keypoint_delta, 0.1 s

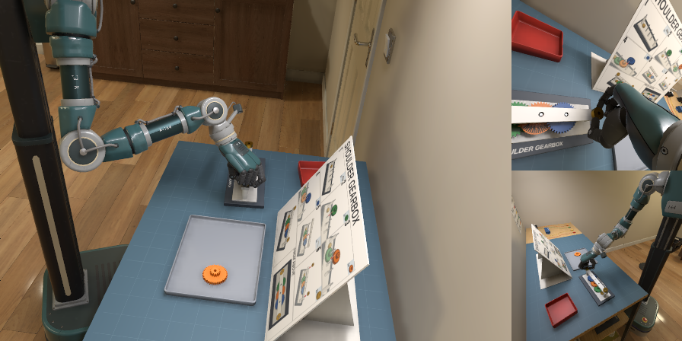R 21 739 1003, 0 100 0, 86 0 -50, 8, tips 17 30 106, 18 64 107, 6 43 66, -9 40 59, -21 39 53. Base. Camera 801, 4 57 82, 100 -7 0

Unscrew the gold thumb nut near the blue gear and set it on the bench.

R501500500505501486496501514t501509496i501492497m500500498r499501499l500501499 B500500500
